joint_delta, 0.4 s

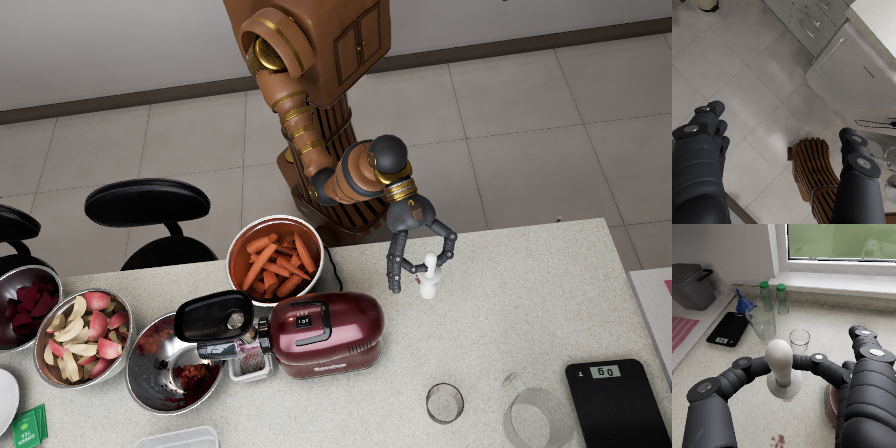R joints 52 21 99 -3 -94 107, 727 -455 333, 76 -41 -50, -47 -88 -1, 15, tips 0 -20 129, 23 79 145, 0 13 130, -23 78 145. L joints 31 102 132 -74 83 -51, 418 373 324, 43 -7 -90, -5 -100 5, 126, tips 0 76 145, 23 -74 147, 0 -74 147, -23 -74 147. Torso joints 737. Camera 915 -784 1200, -40 29 -87, 74 66 -12

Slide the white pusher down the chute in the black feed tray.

R556561454452459532485t500504498i500500500m500493497r500500500 L501498500499502500500
